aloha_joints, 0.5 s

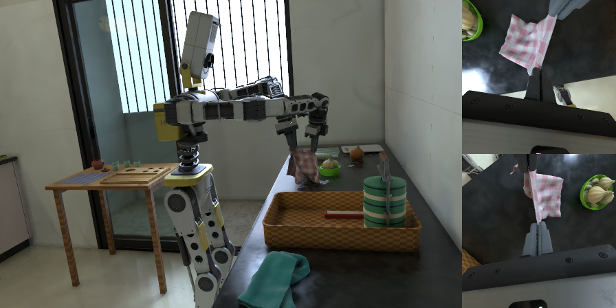R joints 88 6 -90 52 107 -83 -115, 533 18 174, -15 29 -95, 38 90 21, 2. L joints 101 29 -106 108 84 -70 58, 444 61 171, 23 -9 -97, -38 -92 -1, 2. Torso joints 484. Base. Camera 605 -1472 495, -27 94 -21, 96 26 -9
[1.767, 0.506, -1.844, 1.891, 1.465, -1.219, 1.016, 0.02, 1.541, 0.105, -1.571, 0.900, 1.862, -1.449, -2.001, 0.02, 0.484, 0.000, 0.000, 0.000]

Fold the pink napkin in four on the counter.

[1.632, 0.305, -1.899, 1.836, 1.302, -1.164, 1.217, 0.00, 1.480, 0.183, -1.692, 0.991, 1.815, -1.474, -1.968, 0.01, 0.485, 0.000, 0.000, 0.000]
